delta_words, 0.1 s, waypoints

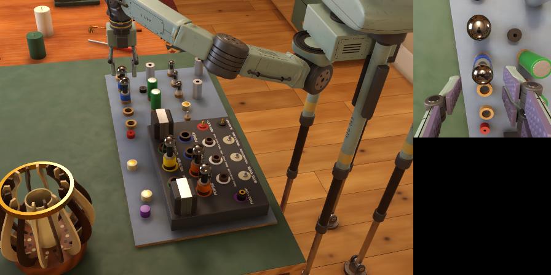R -205 819 1266, 0 100 -1, 98 0 17, 50. Base. Camera 952, 4 65 76, 100 -6 0

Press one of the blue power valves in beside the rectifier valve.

R down 26 near 1 B499500500
